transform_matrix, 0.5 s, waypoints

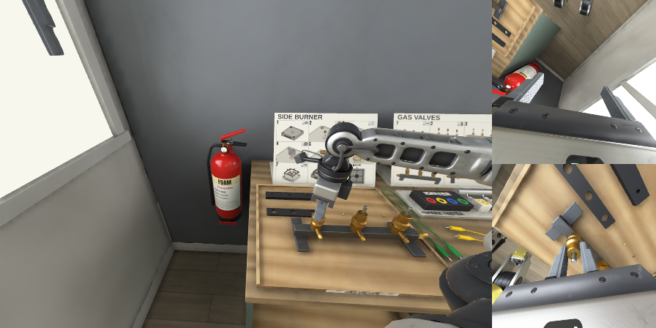R 312 -374 110, 0 0 -100, 47 -88 0, 24. L 455 101 476, 0 0 -100, 0 100 0, 110. Base. Head -29 32. Camera 119 -43 463, 75 -41 -52, -48 -88 0
right matrix: 0.884 0.467 -0.002 0.312 0.467 -0.884 0.003 -0.374 0.000 -0.004 -1.000 0.110; gripper: 0.024
left matrix: -1.000 -0.001 0.001 0.455 -0.001 1.000 -0.001 0.101 -0.001 -0.001 -1.000 0.476; gripper: 0.110
base: 0.000 0.000 0.000
head: -0.501 0.551

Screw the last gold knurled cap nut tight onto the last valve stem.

right matrix: 0.816 -0.579 0.002 0.311 -0.579 -0.816 0.003 -0.374 0.000 -0.003 -1.000 0.109; gripper: 0.016
left matrix: -1.000 0.000 0.000 0.454 0.000 1.000 -0.001 0.101 0.000 -0.001 -1.000 0.477
